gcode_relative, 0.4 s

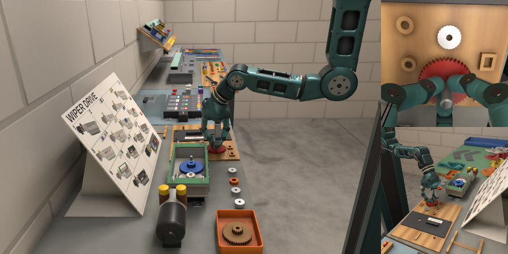R 396 27 893, -1 0 -100, -100 7 1, 7, tips 0 -10 152, 11 6 153, -12 7 152. Base. Camera 124 873 1329, 36 -85 -39, -92 -39 -2

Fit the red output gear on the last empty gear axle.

G91 G1 X-0.1 Y1.0 Z39.6 A0.0 B0.0 C0.0 S0.0
M100 (thumb) 0.0 -0.3 -0.3
M100 (index) 0.3 -0.4 0.0
M100 (middle) -0.9 0.4 0.1
